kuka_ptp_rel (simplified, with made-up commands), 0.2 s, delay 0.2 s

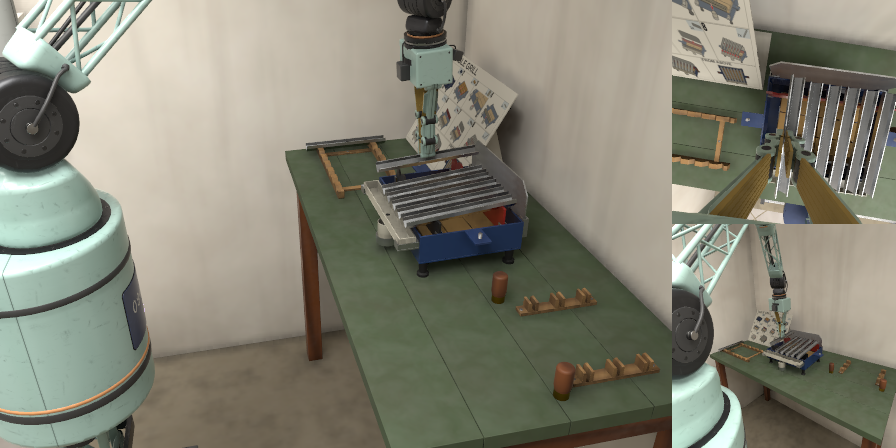R joints -28 47 98 -1 32 26, 766 386 194, 6 2 -100, 5 -100 -2, 3. Torso joints 227. Base. Camera 338 -987 795, 13 86 -49, 99 -17 -3

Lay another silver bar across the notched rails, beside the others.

PTP_REL {A1 0.01, A2 0.07, A3 -0.07, A4 -0.01, A5 0.03, A6 0.00}
GRIP(0.2)
